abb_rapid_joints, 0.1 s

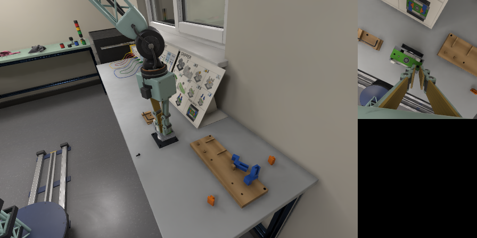R joints 15 54 90 0 36 -35, 866 -217 99, 0 0 -100, 35 -94 0, 14. Torso joints 167. Base. Camera 695 -780 557, 32 75 -58, 89 -45 -8
MoveAbsJ [14.5,53.9,90.2,-0.2,35.9,-34.7], vmax, fine, tool0;
g_MoveTo 13.7;
Set_torso [167.5];
Set_base [0.0,0.0,0.0];

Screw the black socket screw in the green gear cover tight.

MoveAbsJ [14.6,54.1,89.8,-0.2,36.2,-55.3], vmax, fine, tool0;
Set_base [0.1,-0.2,0.0];
